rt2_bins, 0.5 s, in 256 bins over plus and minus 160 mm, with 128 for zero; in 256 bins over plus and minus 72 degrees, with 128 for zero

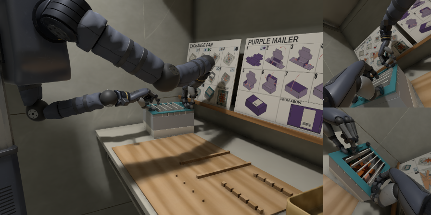R 649 -183 939, 0 0 -100, 31 95 0, 20, tips 16 28 125, 24 63 126, 6 64 126, -10 40 66, -21 39 59. L 524 -82 945, 70 -21 -69, -66 19 -73, 11, tips 15 -29 123, 15 -66 125, 6 -44 74, -10 -40 66, -21 -40 59. Base. Camera -275 -886 1189, 71 67 -22, 69 -73 -3

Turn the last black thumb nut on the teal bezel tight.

0 127 128 128 127 128 33 248 129 139 125 127 125 127 128 123 126 128 128 124 128 128 126 128 128 128 128 128 128 175 128 128 128 128 128 128 128 128 128 128 128 128 128 128 128 128 128 128
